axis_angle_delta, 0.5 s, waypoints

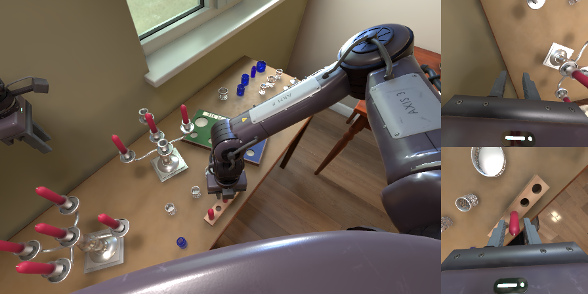R 358 -90 858, -1 0 -100, -14 -99 0, 34. L 523 350 1070, -1 0 -100, -97 -25 1, 30. Base. Camera 125 -15 1503, 54 -13 -83, -23 -97 0

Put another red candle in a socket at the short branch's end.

right position: 0.0 0.0 0.0; gripper: 1.3
left position: 0.0 0.0 0.0
